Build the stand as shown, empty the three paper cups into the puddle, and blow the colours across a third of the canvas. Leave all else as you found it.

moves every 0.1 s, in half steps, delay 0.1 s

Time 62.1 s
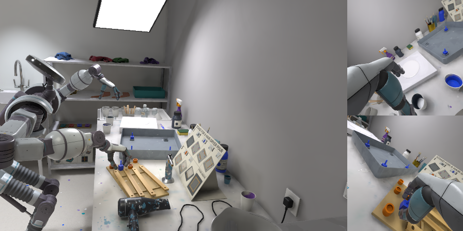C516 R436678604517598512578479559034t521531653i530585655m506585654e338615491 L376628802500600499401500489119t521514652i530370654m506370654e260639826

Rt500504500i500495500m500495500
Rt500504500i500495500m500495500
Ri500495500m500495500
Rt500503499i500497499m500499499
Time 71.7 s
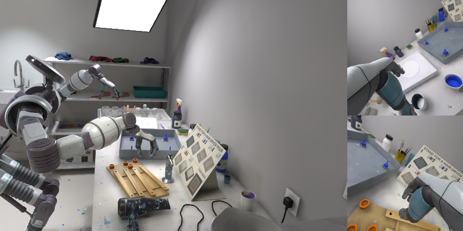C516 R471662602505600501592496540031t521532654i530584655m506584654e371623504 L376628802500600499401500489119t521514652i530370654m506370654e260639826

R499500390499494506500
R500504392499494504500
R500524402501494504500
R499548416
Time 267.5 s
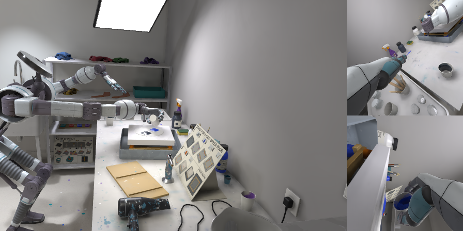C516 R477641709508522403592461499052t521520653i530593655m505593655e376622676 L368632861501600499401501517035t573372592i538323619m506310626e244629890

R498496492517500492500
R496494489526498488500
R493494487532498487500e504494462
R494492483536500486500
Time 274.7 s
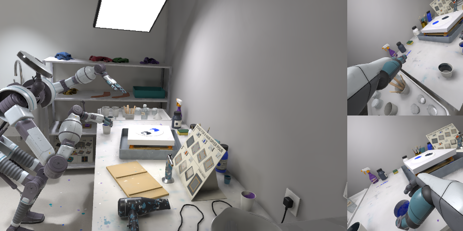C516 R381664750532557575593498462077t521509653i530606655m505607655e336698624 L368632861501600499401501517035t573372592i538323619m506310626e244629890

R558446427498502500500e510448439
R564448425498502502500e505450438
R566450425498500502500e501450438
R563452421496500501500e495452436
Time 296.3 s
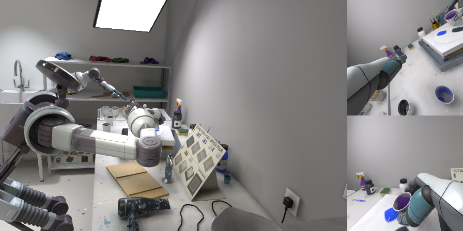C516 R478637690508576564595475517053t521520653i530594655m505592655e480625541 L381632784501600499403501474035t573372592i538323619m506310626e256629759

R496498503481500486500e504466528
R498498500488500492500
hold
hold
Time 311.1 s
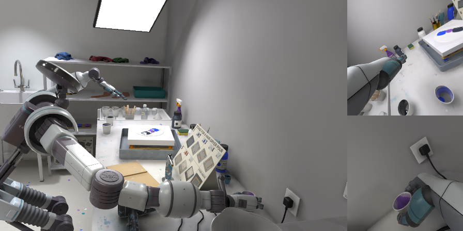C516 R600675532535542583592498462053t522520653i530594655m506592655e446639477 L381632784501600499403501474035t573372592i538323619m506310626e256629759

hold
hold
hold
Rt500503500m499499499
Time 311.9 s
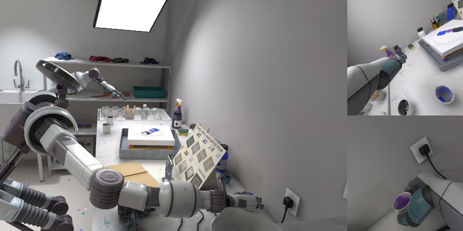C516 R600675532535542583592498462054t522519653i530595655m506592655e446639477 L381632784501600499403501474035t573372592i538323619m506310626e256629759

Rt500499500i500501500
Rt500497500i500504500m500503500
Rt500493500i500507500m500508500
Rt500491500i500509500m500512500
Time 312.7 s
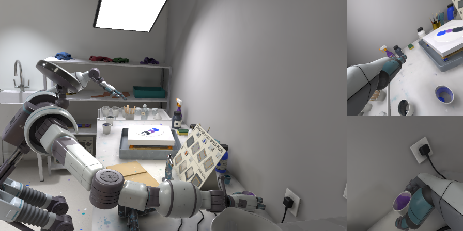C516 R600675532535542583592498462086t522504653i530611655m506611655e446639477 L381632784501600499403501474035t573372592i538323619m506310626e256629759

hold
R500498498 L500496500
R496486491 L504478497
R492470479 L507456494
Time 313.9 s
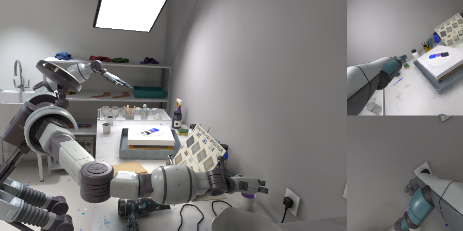C516 R594646523535542583592498462092t522502653i530614655m506614655e438627468 L397608770519598493402519496035t573372592i538323619m506310626e261611761

R408480501485480485500 L558442447493526475500
R396492501484476483500 L558442447493526477500
R394500502482476483500 L558442447493524477500
R394500502482476483500e422462457 L558442447493524477500
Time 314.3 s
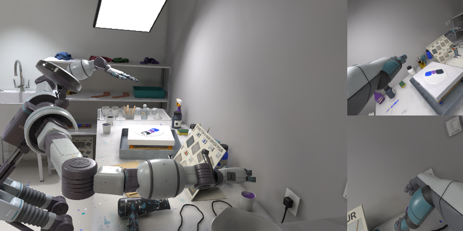C516 R576640523529548583596484475092t522502653i530614655m506614655e424618458 L410595758533593484407535514035t573372592i538323619m506310626e265598762

R392500502484476483500 L558442447493526477500
R385500499484474483500 L560444447493526477500
R388500493485476485500 L560444447493526475500
R398500491485476485500 L558442447493526475500
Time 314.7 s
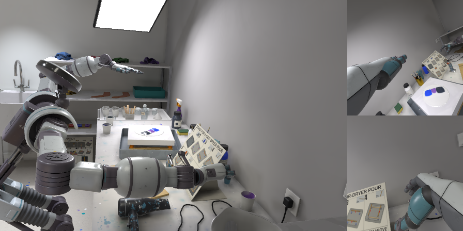C516 R550641523522556580595469496092t522502653i530614655m506614655e403610448 L424581745545585471420552530035t573372592i538323619m506310626e276585763

R417500493482474483500e443512479 L561444448493526477500
R438500495480472482500e463530487 L559446451494524479500e570484512
R452500494480472482500e476540491 L553454458494520481500e567510517
R456500493480472482500e480544494 L539468469495516485500e555524517
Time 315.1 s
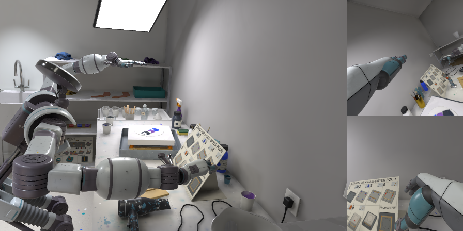C516 R533641521517565574589457517092t522502653i530614655m506614655e393615444 L437568734552576460436565541035t573372592i538323619m506310626e290582765

R452498494480472482500e483544495 L519484484e533518511
R450496494479472480500e483534495 L503494495
R449496490479474480500
R451498490480474482500
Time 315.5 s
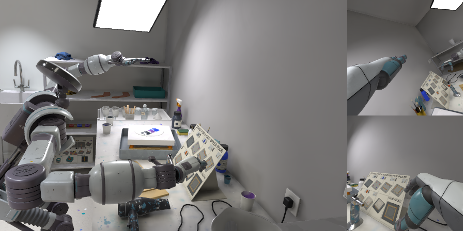C516 R524641520513572568578450538092t522502653i530614655m506614655e390621443 L441565730553572456442569543035t573372592i538323619m506310626e295584766

R451500490480472482500
R451500490480472482500
R449498490480474482500
R447496491482474481500
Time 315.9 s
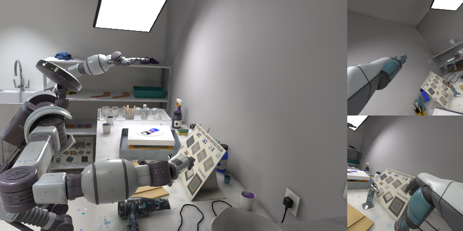C516 R513641517512580559562448559092t522502653i530614655m506614655e385623442 L441565730553572456442569543035t573372592i538323619m506310626e294584766

R447498489482474481500
R447500489480472482500
R449498488480472482500
R449498488479474480500
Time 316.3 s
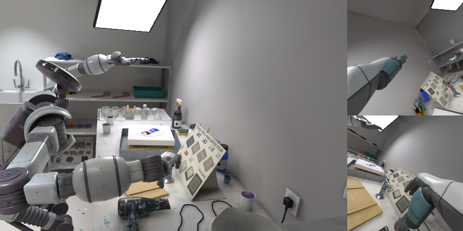C516 R501641515514586549541450576092t522502653i530614655m506614655e379624441 L441565730553572456442569543035t573372592i538323619m506310626e294584766

R447500491479474480500
R447498491480474482500e479510498
R449500490480474482500
R453502491480474482500
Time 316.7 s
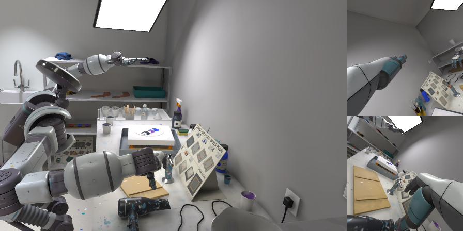C516 R490641512519590538519458589092t522502653i530614655m506614655e374625441 L441565730553572456442569543035t573372592i538323619m506310626e294584766

R458502493480474482500
R464506493480472482500
R468508494480474484500
R471510496480476484500
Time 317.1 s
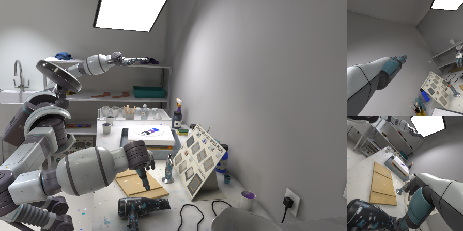C516 R481642510526592529496471596092t522502653i530614655m506614655e369626440 L441565730553572456442569543035t573372592i538323619m506310626e295584766

R464522493483478485500
R455540489487482488500e459516500 Le500498500
R457568489e449520500
R465588491e451516502
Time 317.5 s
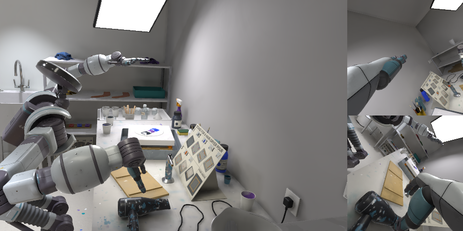C516 R472649508534592522477486596092t522502653i530614655m506614655e361629440 L441565730553572456442569543035t573372592i538323619m506310626e294584766

R480584494e464512502
R493564497e484512501
R500534500
R500512500
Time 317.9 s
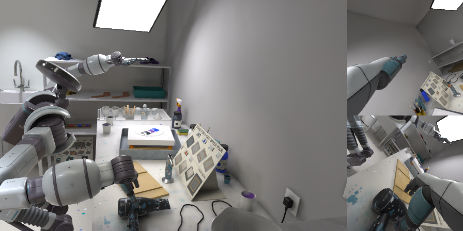C516 R468664507533592522477485596092t522502653i530614655m506614655e356631441 L441565730553572456442569543035t573372592i538323619m506310626e294584766

hold
hold
hold
hold
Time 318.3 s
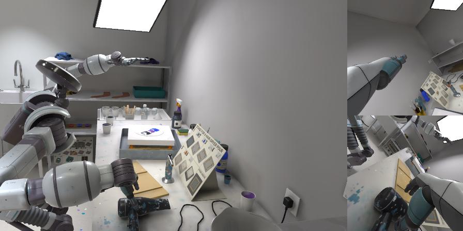C516 R468665507533592522477485596092t522502653i530614655m506614655e356632441 L441565730553572456442569543035t573372592i538323619m506310626e294584766

Lt501501501i498505506m500501501
Lt502510508i492528525m499526520
Lt497526515i487567538m499584527
Lt484543516i490601529m501624490
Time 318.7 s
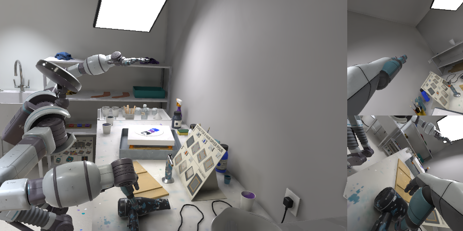C516 R468665507533592522477485596092t522502653i530614655m506614655e356632441 L441565730553572456442569543025t573377597i533337634m506324639e294584766

Lt468554505i497591511m503605446
Lt464549494i501555497m500553442
Lt475530492i501520496m501512467
Lt487515497i500504498m501502492
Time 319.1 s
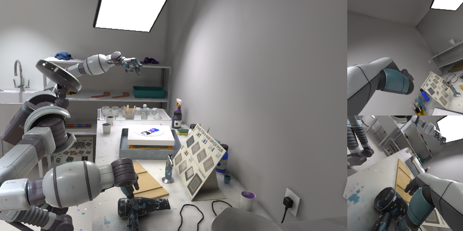C516 R468665507533592522477485596092t522502653i530614655m506614655e356632441 L441565730553572456442569543000t546428606i526435655m507444602e294584766

Lt487510497i499493501m501501497
R503506504 Lt488507495i499494501
R508518507500498498500 Lt487512496i497486503
R512534508 Lt489508495i496483505
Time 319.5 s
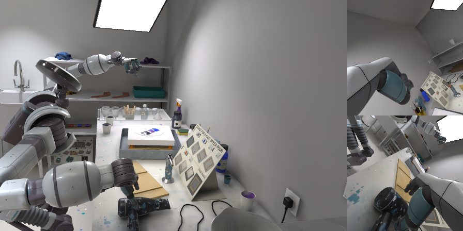C516 R468665507533592522477485596092t522502653i530614655m506614655e356632441 L441565730553572456442569543000t544435606i529455646m508446593e294584766

R515546511 Lt491511498
R517550513 Lt495506497i497490503
R517548513 Lt497504498i499499501
R517544511
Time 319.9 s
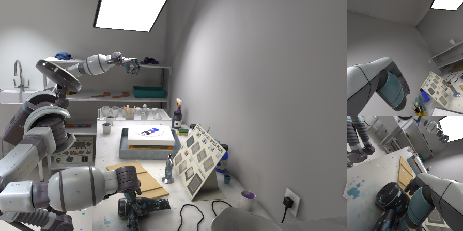C516 R472676509533592522476486596092t522502653i530614655m506614655e360632440 L441565730553572456442569543000t533446603i525436652m509446593e294584766

R512534508e513512501 Lt498500499i500504500
R507522505e511510502 Lt499499499i499500501
R502510502e500504500 Li499496502
L500498500i499498501
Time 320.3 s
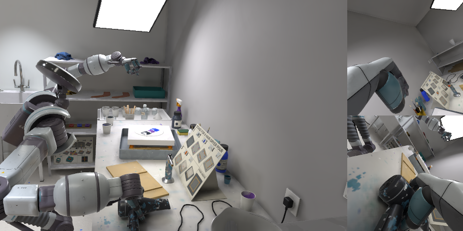C516 R475682511533592522476486596092t521502653i530614655m506614655e362633441 L441565730553572456442569543000t530446601i526438653m509446593e294584766

Lt500499499i500500501
hold
R500500500502500500500 Li500503500
Li501504499e503516505
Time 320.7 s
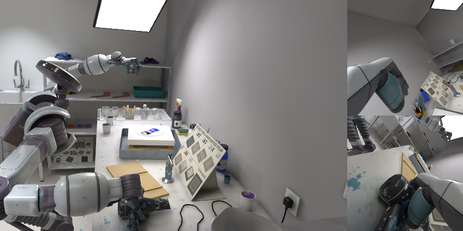C516 R475682511533592522476486596092t521502653i530614655m506614655e362633441 L441565730553572456442569543000t530445600i525436655m509446593e295584766

Le512526510
Le512528510
R500502500500500500500t502500501 Le510526508
Le512526508
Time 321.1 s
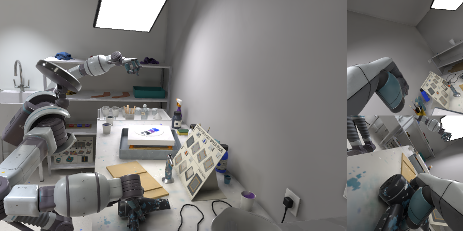C516 R475682511533592523476485596092t521502653i530614655m506614655e362633441 L441565730553572456442569543000t530445600i526439654m509446593e297590768

Le512526508
Rt502501500 Le514526507
Le509526506
Le511524506
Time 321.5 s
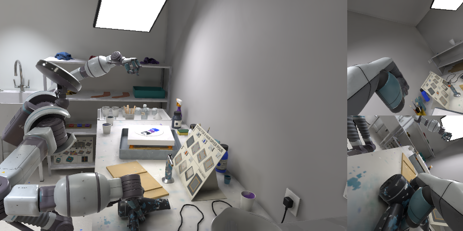C516 R475682511533592522475485596093t521501654i530614655m506614655e362633441 L441564730553572456442569543000t530445600i526439654m509446593e299594769

L500500500e511526506
Le513524505
Le513526505
Le513528505
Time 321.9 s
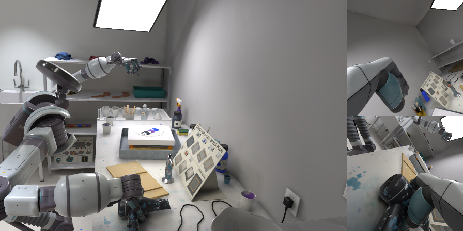C516 R475682511533592522475486596092t521502653i530614655m506614655e362633441 L441565730553572456442569543000t530445600i526439654m509446593e302600771

Rt502501500 Le515526505
L500500500
Rt502501500 L500500500
Rt502500500
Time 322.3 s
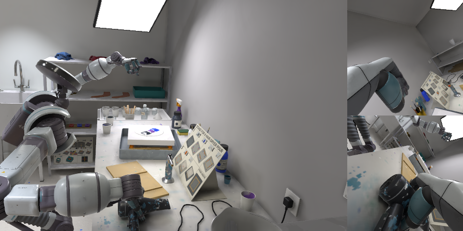C516 R475682511533592522475485596092t521502653i530614655m506614655e362632441 L441564730553572456442569543000t530445600i526439654m509446593e304604771

hold
hold
Rt501502500i500498500m500498500
Rt500505500i500496500m500495500
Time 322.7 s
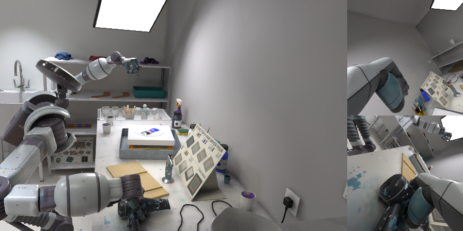C516 R475682511533592522475485596092t521502653i530614655m506614655e362632441 L441565730553572456442569543000t530445600i526439654m509446593e304604771

hold
Rt500505500i500496500m500495500
Rt501505500i500496500m500495500
Rt501505500i500496500m500495500
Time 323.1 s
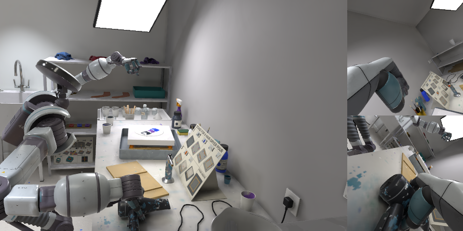C516 R475682511533592523475485596082t520507653i530609655m506609655e362633441 L441565730553572456442569543000t530445600i526439654m509446593e304604771

Rt501505500i500496500m500495500
Rt501505500i500496500m500495500
Rt501505500i500496500m500495500
Rt501505501i500495500m500495500
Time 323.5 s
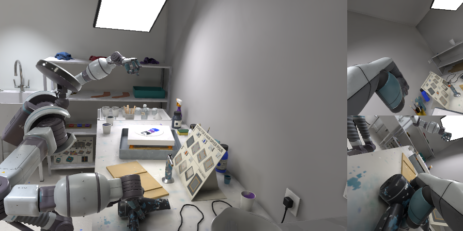C516 R475682511533592523475485596073t521511653i530605655m506603655e362633441 L441565730553572456442569543000t530445600i526439654m509446593e304604771

Rt501500501i500495500m500494500
Rt501499500i500495500m500499499
Rt501501500i500499500m500499499
Rt502521498i500489499m500493498
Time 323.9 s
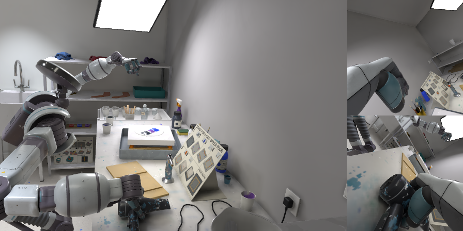C516 R475682511533592523475485596069t521511653i530600655m506600655e362633441 L441565730553572456442569543000t530445600i526439654m509446593e304604771

Rt503539493i500478496m500487497
Rt504548489i499471494m500483496
R498490500
R496468503t504547488i499469493m500480496
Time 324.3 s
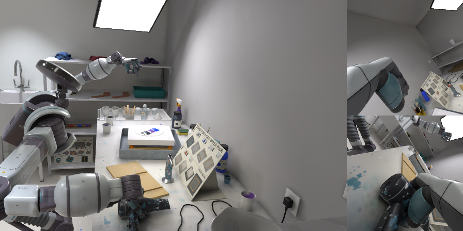C516 R475683511533592523475485596063t521516653i530598654m506599654e362633441 L441565730553572456442569543000t530445600i526439654m509446593e304604771

R492444512
R482424532499502504500
R470422553501504512500e505490497
R460438574502506518500
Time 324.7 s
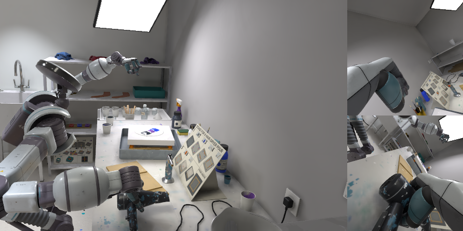C516 R472670516532592522477485596062t521516653i530598654m505598654e362630440 L441564730553572456442569543000t530445600i526439654m509446593e304603771

R455456587502508520500
R454462591505508522500
R454462591504508520500e522486499
R456464591504508520500e531488502
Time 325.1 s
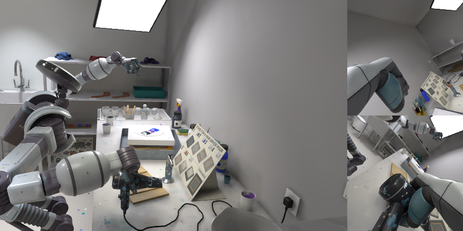C516 R463662531521595523484481597062t521516653i530598654m505598655e365627440 L441565730553572456442569543000t530445600i526439654m509446593e304603771

R458462595504508520500e539482502
R465462597504506518500e554486503
R471460598503506516500e565486507 Le500498500
R480460598503506516500e580480512
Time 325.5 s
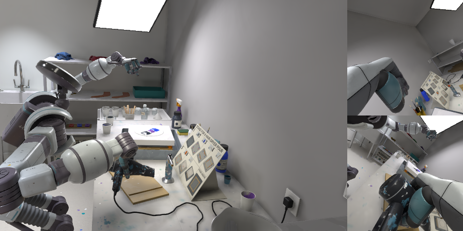C516 R454654552509597523493477597062t521516653i530598654m505598655e373624440 L441565730553572456442569543000t530445600i526439654m509446593e304604771

R484462599504508520500e589484516 L500506502500500500500
R495458601505510525500e601480522
R499460600504512530500e610486530 L500500500
R506460599504512530500
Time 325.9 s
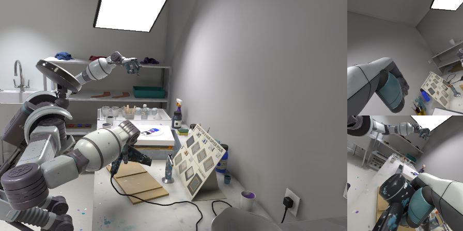C516 R450645576493596526504475597062t521516653i530598654m505598655e399619446 L441565730553572456442569543000t530445600i526439654m509446593e304604771

R513460600505512525500
R515460599505510523500
R515460601505510523500
R515460601505510523500
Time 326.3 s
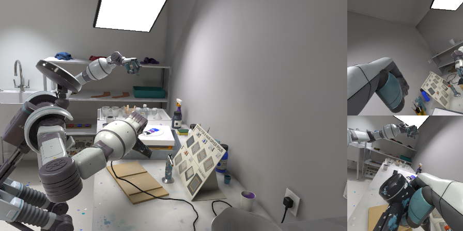C516 R451636598477593529517474595062t520516653i530598654m505598655e423617457 L441564730553572456442569543000t530445600i526439654m509446593e304604771

R517460601505510522500
R515460599503510522500
R517460599503510522500e587486572
R517460599505510522500e580486577
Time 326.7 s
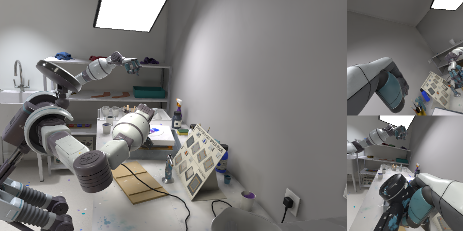C516 R454629617465588533526476593062t520516653i530598654m505598655e439616468 L441565730553572456442569543000t530445600i526439654m509446593e304604771

R517462599505512522500e571484575
R515462601505512522500e567484578
R515460599505510522500e562480579
R517462599503510522500
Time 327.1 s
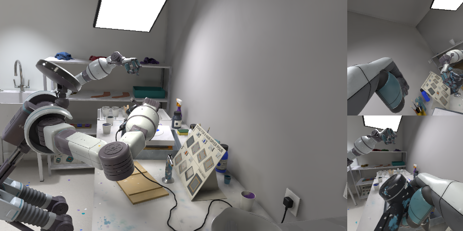C516 R456620639454580538537478591062t520516653i530598654m505598655e455612485 L441564730553572456442569543000t530445600i526439654m509446593e304604771

R517460601503512522500
R517462599505512522500
R517462599505512522500e542480583 L499500494
R517462599503512522500e536472586 L502502471500500498500
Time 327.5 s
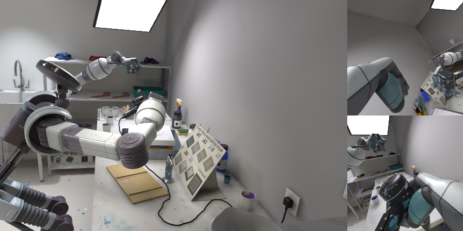C516 R459612660443570543546483587062t519516653i530598654m505599655e467609504 L441565730553572456442569543000t530445600i526439654m509446593e304604771

R515462599503512522500e533472587 L505504446497500496500
R515458599505512522500e527472582 L506500421497498495500
R514466597503512522500e524476587 L507510405497498495500
R517462599503512522500e520474588 L507502398496500493500
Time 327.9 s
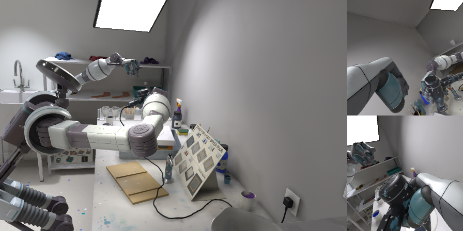C516 R461603685435558549555491583062t517516653i530598654m505599655e476603528 L442565717555570455443571541000t530445600i526439654m509446593e304603771

R515466593503512522500e516478578 L509504398496500493500
R514474577502510518500e510480567 L509506398494500493500
R511478555502508512500t509547488e506484548 L508504402494500493500
R507484525 L503500418496500493500
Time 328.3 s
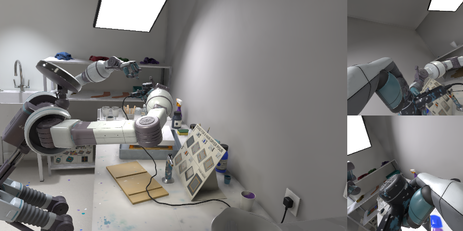C516 R464596704430547554560498580062t517516653i530598654m505599655e478600543 L445566695558566453446575539000t530445600i526439654m509446593e308600771

L502504440
R504496497 L500498471499498496500
hold
R502500500498502500500
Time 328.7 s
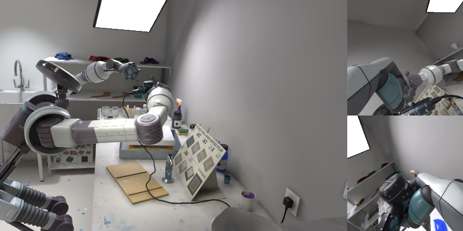C516 R464595705430546555561498579062t518516653i530598654m505599655e478600543 L446566685561564453448577538000t530445600i526439654m509446593e309598771

hold
Rt509547488 L500500500
R500496498
hold
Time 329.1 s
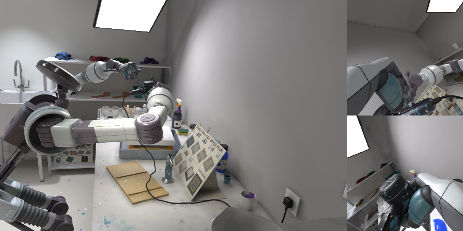C516 R464595705431546556562498579062t519516653i530598654m505598655e478599543 L446567685561564453449577538000t530445600i526439654m509446593e309598771

R498496500
R498496500
hold
hold
